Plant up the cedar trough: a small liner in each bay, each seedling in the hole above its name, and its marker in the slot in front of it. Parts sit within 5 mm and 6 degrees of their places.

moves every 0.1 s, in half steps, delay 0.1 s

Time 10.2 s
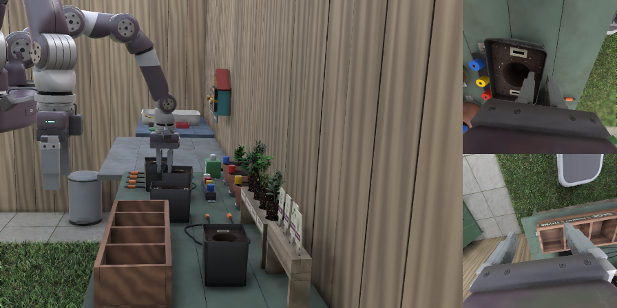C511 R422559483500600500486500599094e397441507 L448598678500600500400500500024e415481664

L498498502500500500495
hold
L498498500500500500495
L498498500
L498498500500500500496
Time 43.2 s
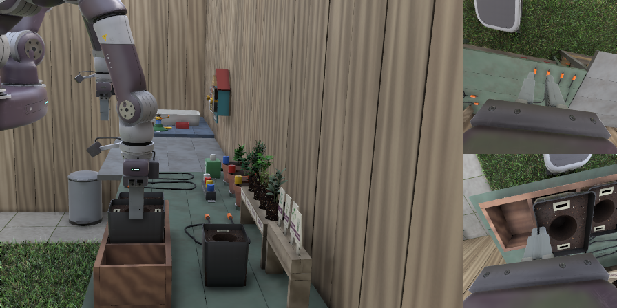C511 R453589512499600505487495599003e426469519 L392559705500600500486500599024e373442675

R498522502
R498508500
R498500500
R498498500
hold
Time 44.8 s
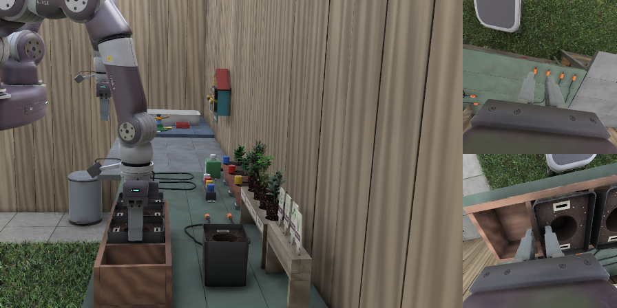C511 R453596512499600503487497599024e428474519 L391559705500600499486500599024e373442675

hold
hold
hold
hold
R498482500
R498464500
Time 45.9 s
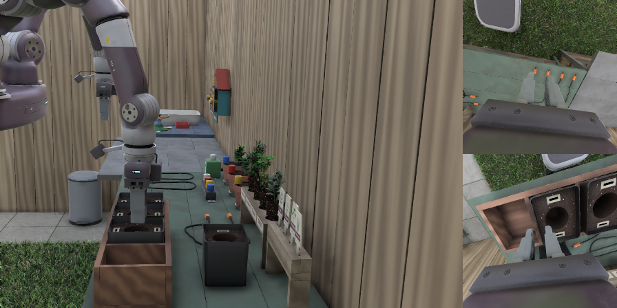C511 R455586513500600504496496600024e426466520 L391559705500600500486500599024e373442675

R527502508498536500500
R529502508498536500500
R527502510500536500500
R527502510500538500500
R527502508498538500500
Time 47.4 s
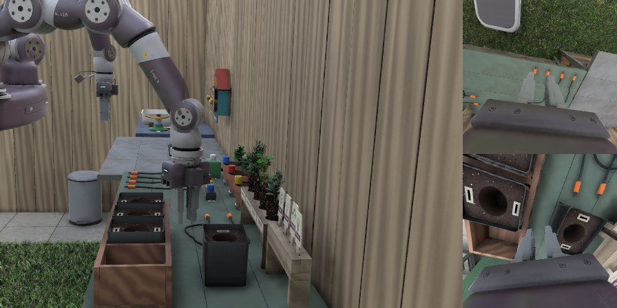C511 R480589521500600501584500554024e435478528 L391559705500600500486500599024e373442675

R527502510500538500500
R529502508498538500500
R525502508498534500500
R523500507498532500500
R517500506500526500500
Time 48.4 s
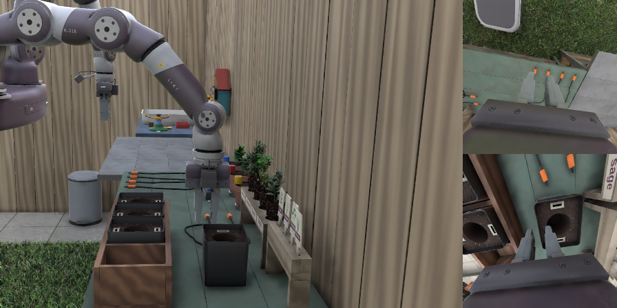C511 R490590524500600500599500511024e438487531 L391559705500600500486500599024e372442675

hold
hold
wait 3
R497512495
R495526491
R495532493
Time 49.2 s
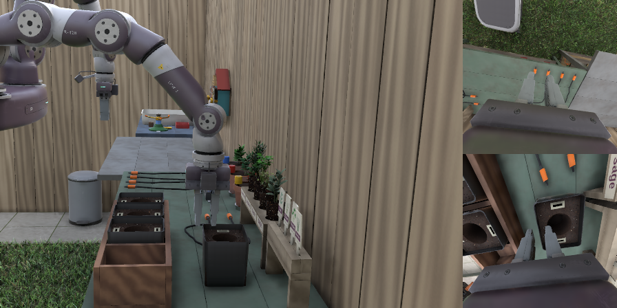C511 R490592523499600500599501510024e438489531 L391559705500600499486500599024e373442675

R497532495
R498522498
R498510498500500498500
R496504499
hold
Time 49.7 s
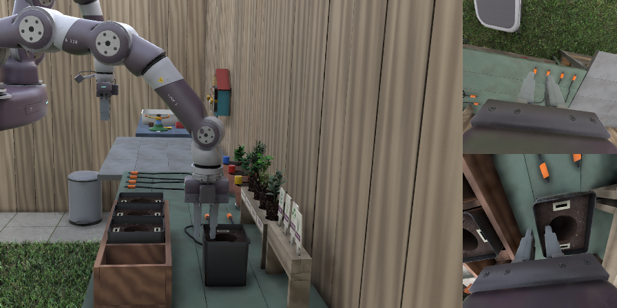C511 R490599523500600500599500510024e439494530 L392559705500600500486500599024e373442675

hold
R500498500500500500495
hold
R498498498500500500495
hold
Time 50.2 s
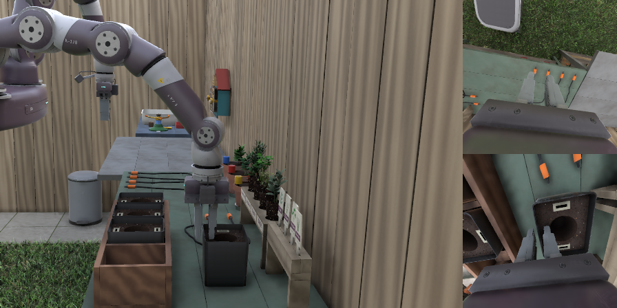C511 R490599523500600500599500510014e439495530 L392559705500600500486500599024e373442675

R498498500500500500496
hold
R498498500500500500497
hold
R498498500500500500497
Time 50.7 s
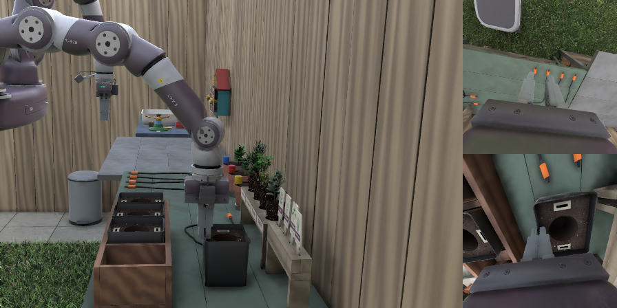C511 R490599523500600500599500510004e439495530 L391559705500600500486500599024e373442675

hold
hold
hold
hold
R496500497500500500505
R496502497
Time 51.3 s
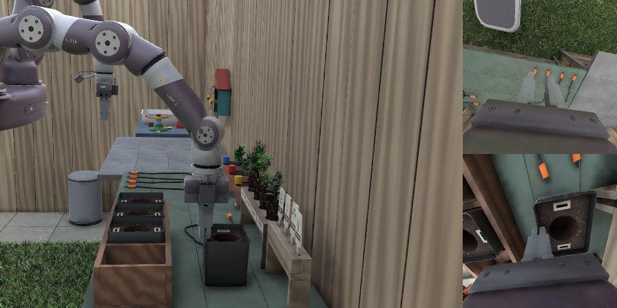C511 R490598523501600500599499510003e439494530 L391559705500600500486500599024e373442675

hold
hold
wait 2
R498486498500500498500
R498466498501498494500
R503436496501490492500
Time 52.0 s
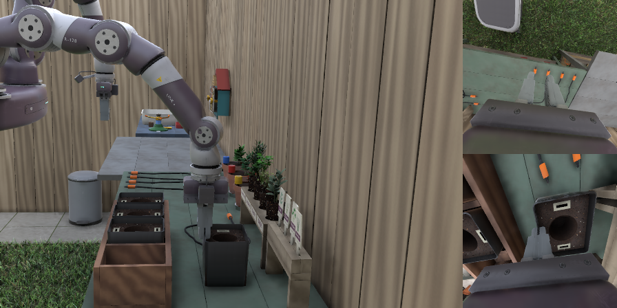C511 R490597523502600500599498510003e438491530 L392559705500600500486500599024e373442675

R499412492501482496500
R496396487500476498500
R494392483500472498500
R491406479500466498500
R484428473500464498500
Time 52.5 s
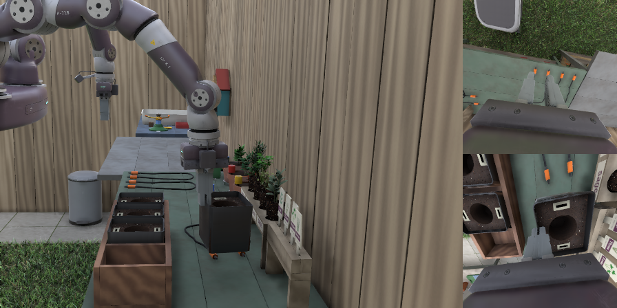C511 R489576520504600501596496528003e434474529 L391559705500600500486500599024e372442675

R478450471500464500500
R474468468500462500500
R470484466500462498500
R467492465500464498500
R467496465500464498500
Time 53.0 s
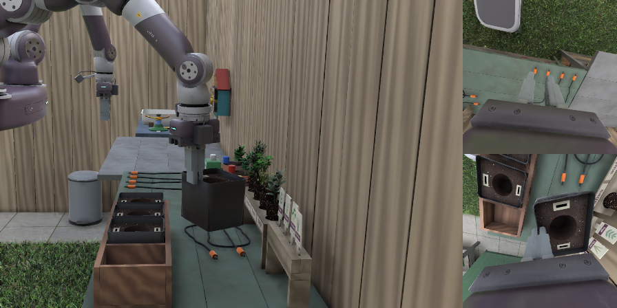C511 R483565512503600503580496559003e429464524 L392559705500600500486500599024e373442675

R466498467500464498500
R468498465500464500500
R468496465500464500500
R468498467500464498500
R466498467500464498500
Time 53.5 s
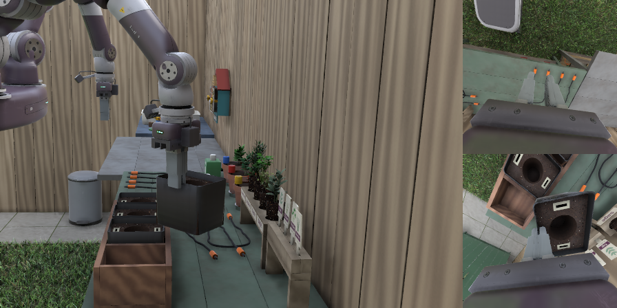C511 R475565503502600503555496583003e425461518 L392559705500600500486500599024e373442675

R467496465502462500500
R467496465502462500500
R466498467500464498500
R466498467500464498500
R468498467500464498500
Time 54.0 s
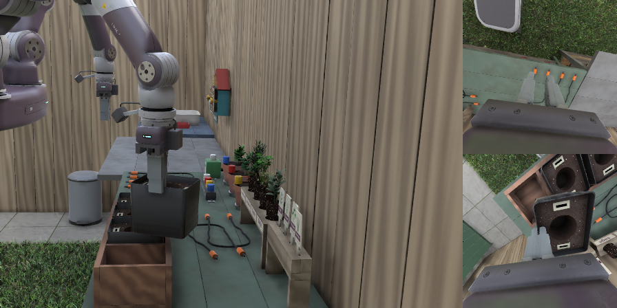C511 R466566494501600504522496597003e421459513 L392559705500600500486500599024e373442675

R466500467502464500500
R470504472502468500500
R475512476500474498500
R482524483500482498500
R489530490502490500500
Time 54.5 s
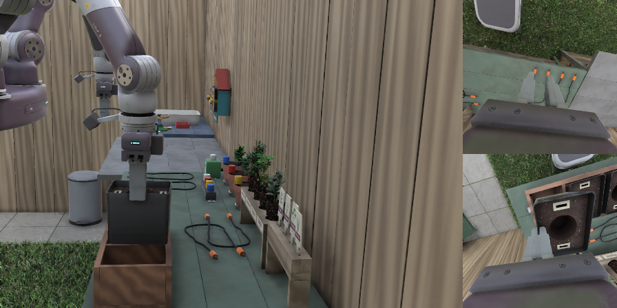C511 R458569485500600504489496599003e418460507 L391559705500600500486500599024e373442675

R494522497
R498510500
R498502502500500500500
hold
hold
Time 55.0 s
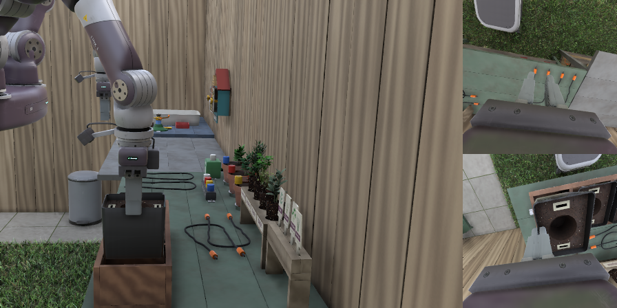C511 R457574484500600504486496599003e419463506 L392559705500600500486500599024e373442675

hold
R498496500502500500500
hold
hold
hold
hold
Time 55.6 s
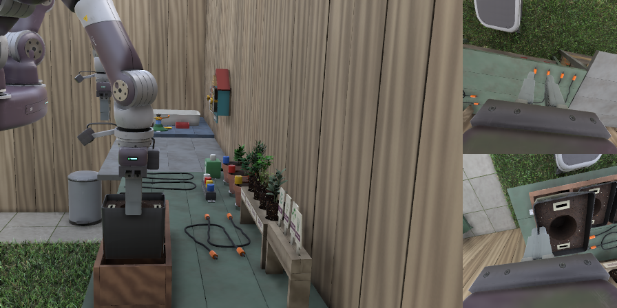C511 R457574484499600504486496599003e419463505 L392559705500600500486500599024e373442675

hold
R498494502
hold
R498494502
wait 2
R496508501
R495520503
R495534503502502498500
R498544502
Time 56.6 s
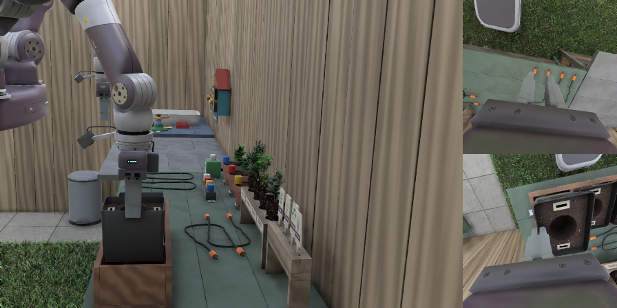C511 R457576484499600504486496599003e420465505 L391559705500600500486500599024e373442675

R498554500
R498558500
R496548499
R496534501
R496518501
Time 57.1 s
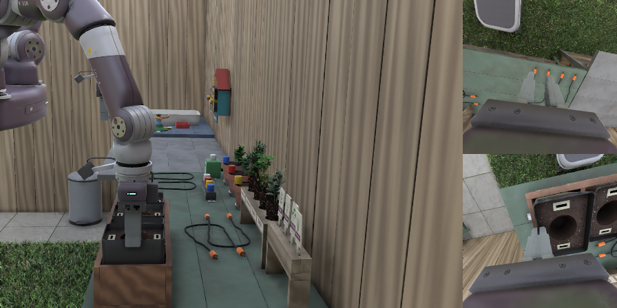C511 R457592484500600505487495599003e423477503 L392559705500600500486500599024e373442675

R498506502
hold
R498496502
hold
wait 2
R498502500
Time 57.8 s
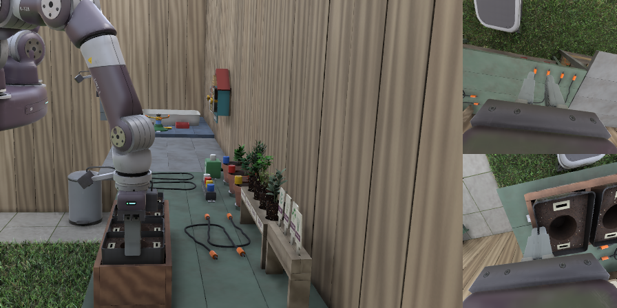C511 R457594485500600505487495599003e424479502 L392559705500600500486500599024e373442675

R498506500500498502500
R498506502
hold
R498498502
R498500502500500500521
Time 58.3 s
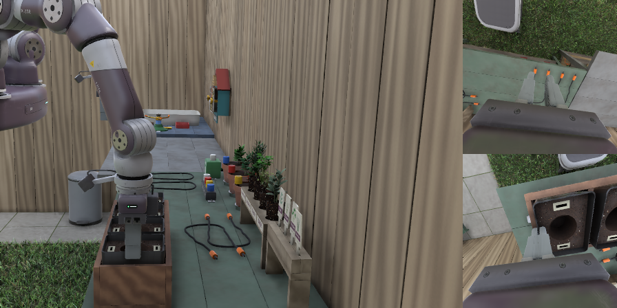C511 R457596485499600504486496599003e424480503 L392559705500600500486500599024e373442675

hold
hold
hold
hold
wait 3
R498482500
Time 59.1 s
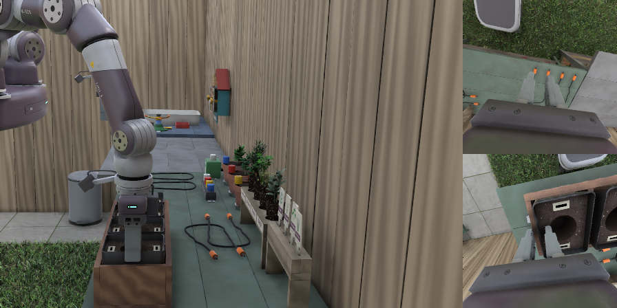C511 R457596485499600504486496599024e425480503 L391559705500600500486500599024e373442675

R500464502
R506452513501500496500
R515448526501502492536
R524462542502510488500
R531482551502520484500
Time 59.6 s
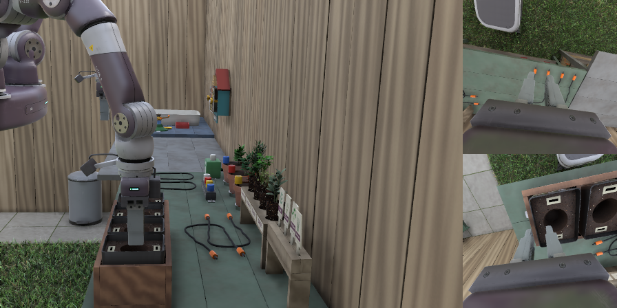C511 R459587487502600504487496599042e423472505 L391559705500600500486500599024e373442675

R531490551500528484500
R528492544500532486500
R523492538500534488500
R520494533500534488500
R516494527499530490500
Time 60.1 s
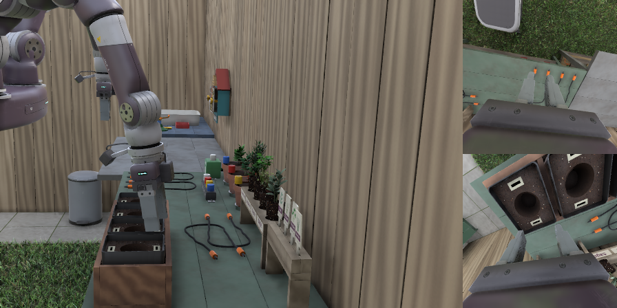C511 R468583501517598500515497599060e424467515 L392559705500600500486500599024e373442675

R513494522499524492500
R517494525497518492500
R518494529497512492500
R522494533495506489500
R527492540494500487500
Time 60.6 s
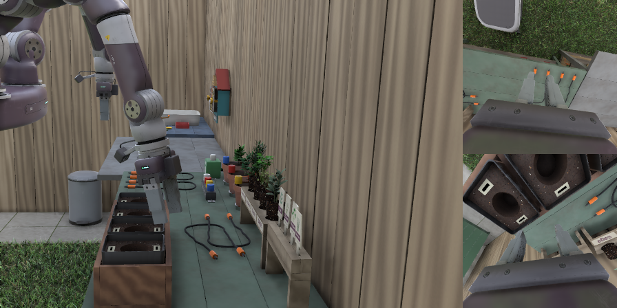C511 R473582508525597494533497594060e426465522 L392559705500600500486500599024e373442675

R531490551494490485500
R538486560494480483500e515494538 Le500500498
R544486573493474479500
R551486584495474475500
R554484590496474473500
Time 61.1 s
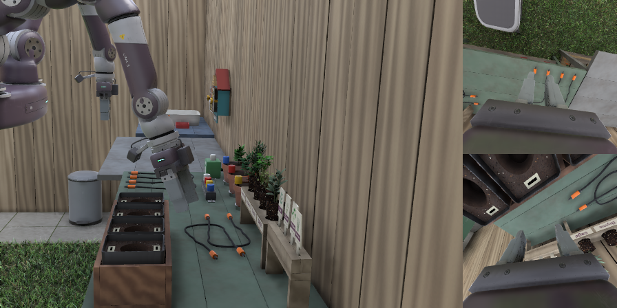C511 R482580522540592493521498598060e429464531 L391559705500600500486500599024e373442675

R556480593496474471500
R555480595498474471500
R557480597500474470500
R561482595500476470500
R566486592502480472500
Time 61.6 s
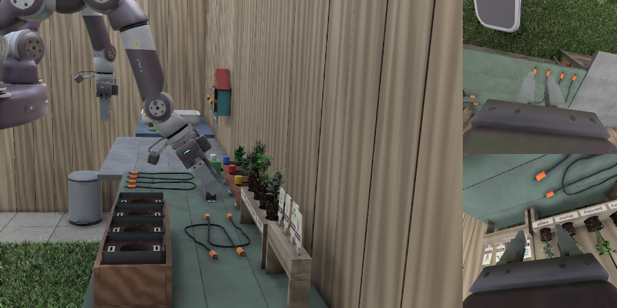C511 R499575550564576504494499600060e431469547 L391559705500600500486500599024e372442675

R572496579503484476500
R574504561502488482500
R563510539502492488500
R548510521
R529508506
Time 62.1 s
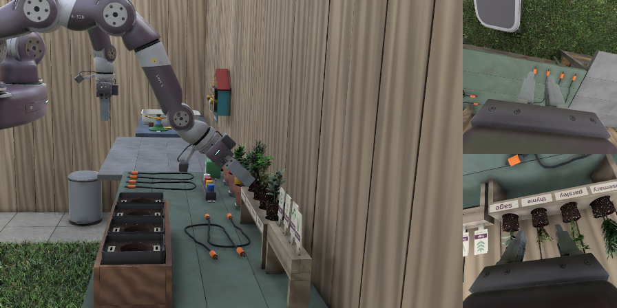C511 R517575567575565513483500599060e435480553 L392559705500600499486500599024e372442675

R514504500
hold
hold
hold
hold
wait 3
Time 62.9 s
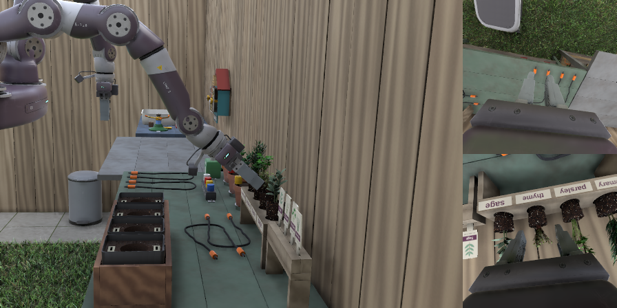C511 R521577568575565513483500599060e436484554 L391559705500600499486501599024e372442675

hold
hold
R501498496
hold
R499498496
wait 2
R508504499
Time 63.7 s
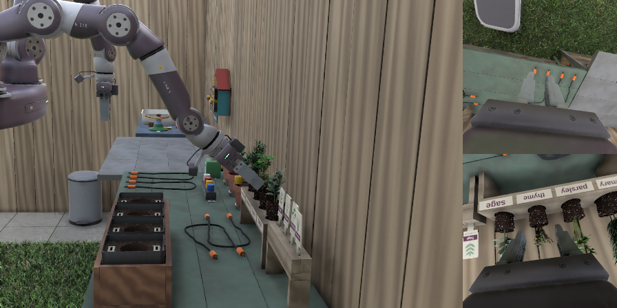C511 R521577567575565513483500599060e436484553 L391559705500600499486501599024e372442675

R520510499500500498500
R530516500
R534520501
R528518502
R520514503
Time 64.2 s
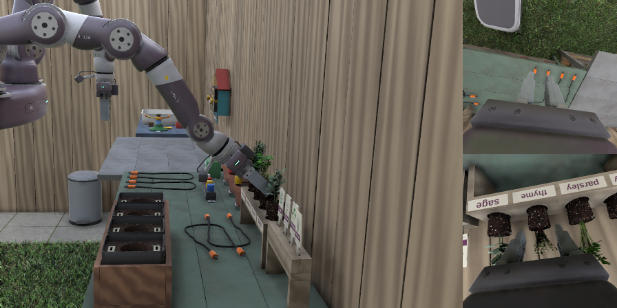C511 R528581568575564513483500599060e438492553 L392559705500600499486500599024e372442675

R510510501
R504504499
R500500498
hold
R498498500500502500497
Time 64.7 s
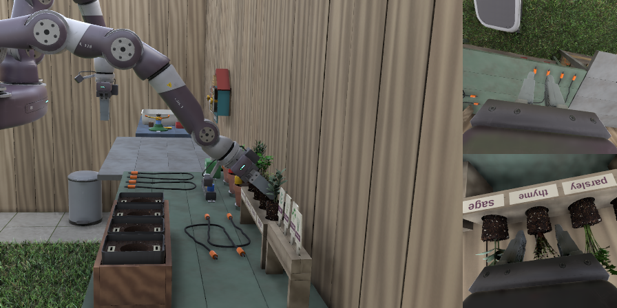C511 R531583568575564513483500599060e438497553 L391559705500600499486501599024e372442675

R498498498500502500496
R498498498
R498498498500500498497
hold
R498498498500500500497
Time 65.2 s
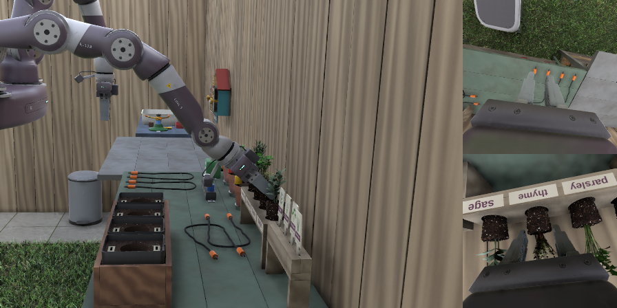C511 R531583568576564512484500599053e438497554 L391559705500600499486501599024e372442675

hold
R498498498500500500497
hold
R498498498500500500497
hold
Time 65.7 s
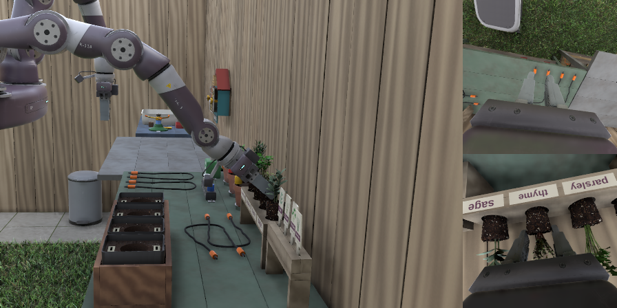C511 R531583568576564512484500599045e438497554 L391559705500600499486501599024e372442675

hold
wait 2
R498480500
R496464499
R486454496
R475456492
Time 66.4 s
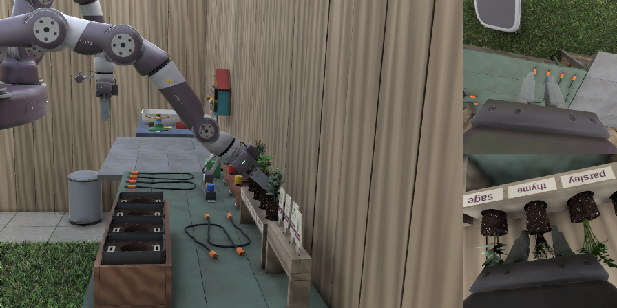C511 R531579568576564512484500599045e438491554 L392559705500600499486500599024e372442675

R449466489
R424482483
R407488475
R402490466500502500500
R404492452500506500500
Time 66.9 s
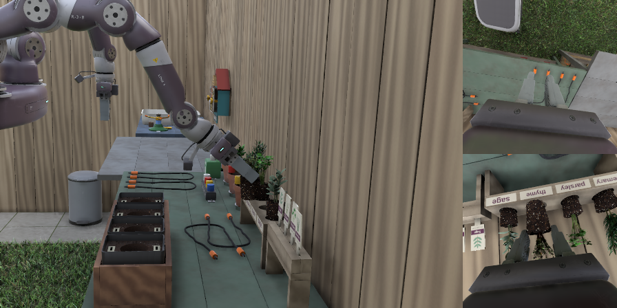C511 R513572564576564512484500599045e432474552 L391559705500600499486501599024e372442675

R410494439500508500500
R420496424500508500500
R427498413500508500500
R434500406
R439500405
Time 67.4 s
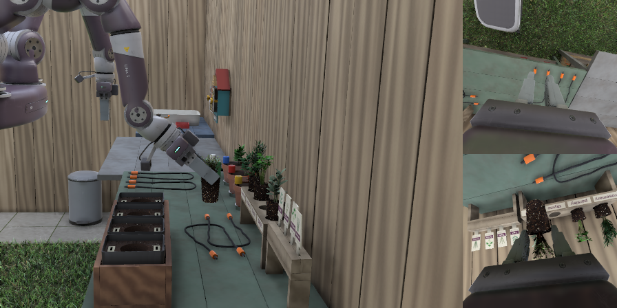C511 R492571549577564508490500599045e428467544 L391559705500600499486501599024e373442675

R440500407500496502500
R440502407498490502500
R438502407498490500500
R438500407500492500500
R440498407
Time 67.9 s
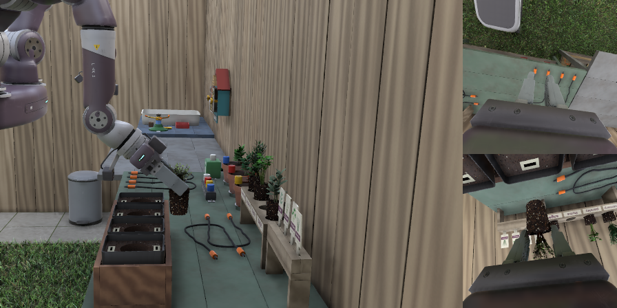C511 R476571524576564511485501599045e423465521 L391559705500600499486501599024e373442675

R440500407
R443506413
R450514422
R466522443
R478526467
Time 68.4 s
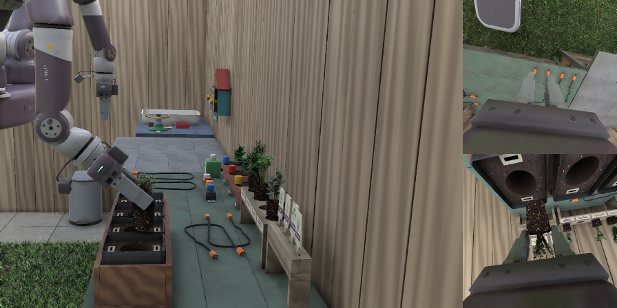C511 R460573499576564513483500599045e410468495 L391559705500600499486501599024e373442675

R490520484
R495512495
hold
hold
hold
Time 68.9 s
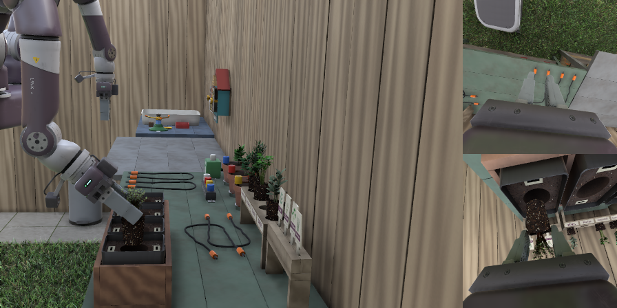C511 R458577496576564513483500599045e409471493 L392559705500600500486500599024e373442675

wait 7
R498500502
hold
hold
hold
R499512504
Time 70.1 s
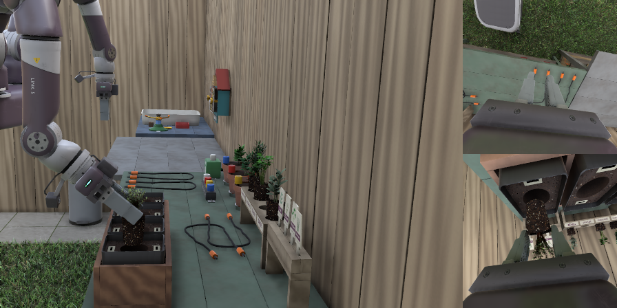C511 R458577496576564513483500599045e409472493 L391559705500600500486500599024e373442675

R499528508
R497540508
R497546504
R498546502
R496540499
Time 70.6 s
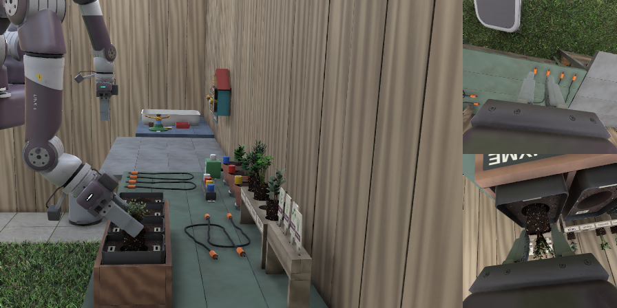C511 R458586498576564513483500599045e412480492 L392559705500600500486500599024e373442675

R496526499
R498512500
R498504500
hold
hold
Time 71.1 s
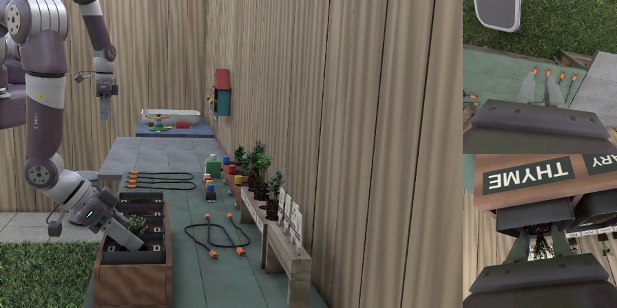C511 R458593498576564513483500599045e413487491 L392559705500600500486500599024e373442675

hold
R498498500498498500510
hold
R498498500500500500500
hold
hold
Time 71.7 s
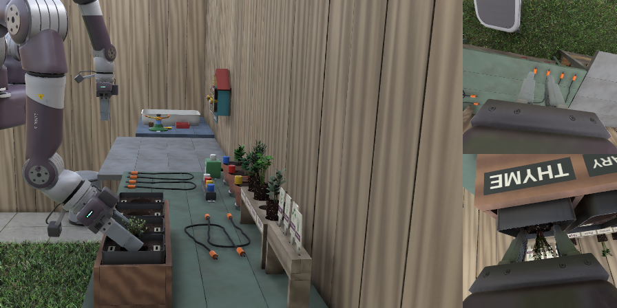C511 R458593498576564513483501599055e413487491 L391559705500600500486500599024e373442675

hold
R490484499
R480470497
R472456496
R470448496
R480454497
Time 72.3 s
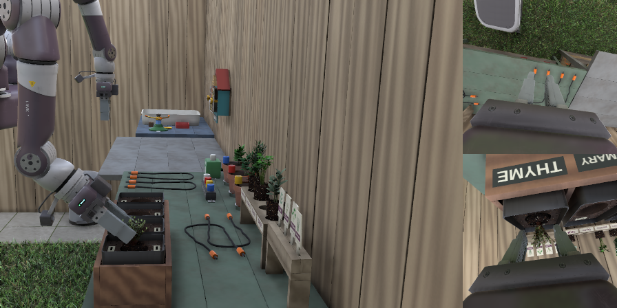C511 R453586497576564512483501599055e410481490 L392559705500600500486500599024e373442675

R494464503500500498505
R503470508500506498500
R507474519502512500500
R518476543502520500500
R529478565500526500500
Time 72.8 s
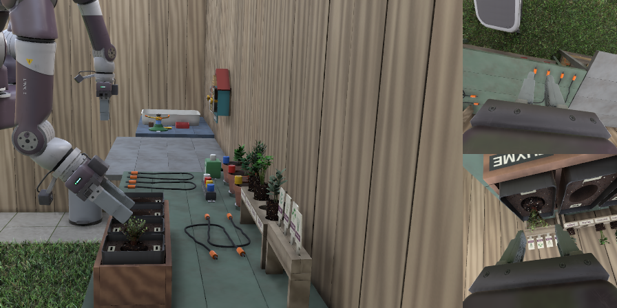C511 R453577500576564508490500599060e408471494 L391559705500600500486500599024e373442675

R537484582500526500500
R538492592500522500500
R539494596500516498500
R537494596500508498500
R539494598500494500500
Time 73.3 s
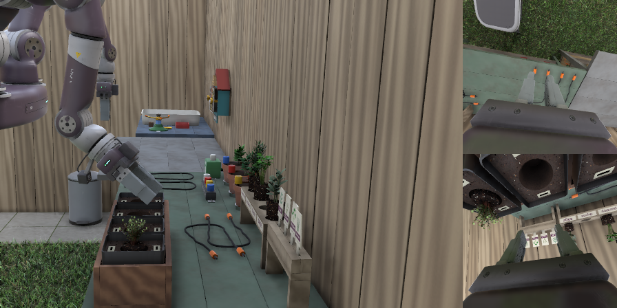C511 R465574526576564492510501600060e423468530 L392559705500600500486500599024e373442675

R539494600500480500500
R538494602500474500500
R540494603502472500500
R540494603502474500500
R540494601500474500500
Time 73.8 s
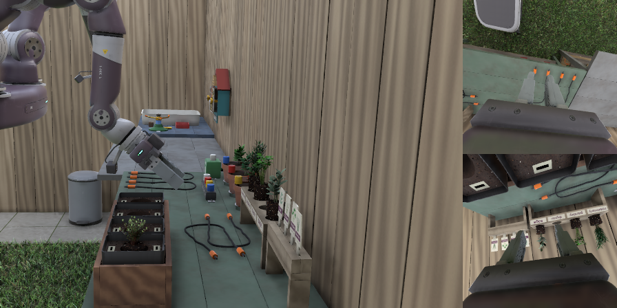C511 R475573551576564506491501600060e425467545 L391559705500600500486500599024e373442675

R539494600500476500500
R539494600502476500500
R539492600502478500500
R539494598500480500500
R543496595500482500500
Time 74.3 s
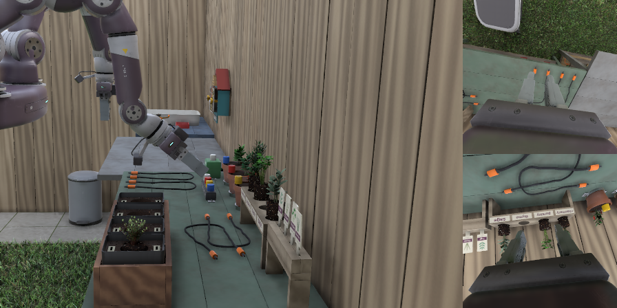C511 R486572579573564522471501596060e425468560 L391559705500600500486500599024e373442675

R552498590502484500500
R564502580502488500500
R573506567500490498500
R580510552500494498500
R578512537
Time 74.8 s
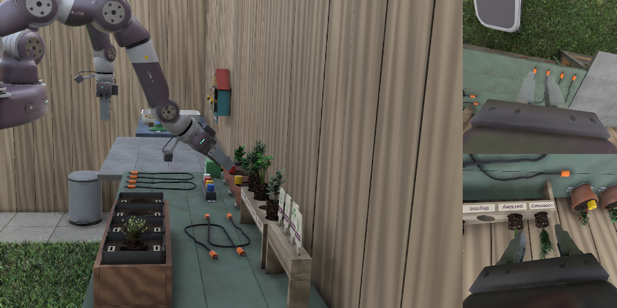C511 R503573602571564530461501592060e427476569 L391559705500600500486500599024e372442675

R561510523
R545506512
R526502504
R514500498
hold
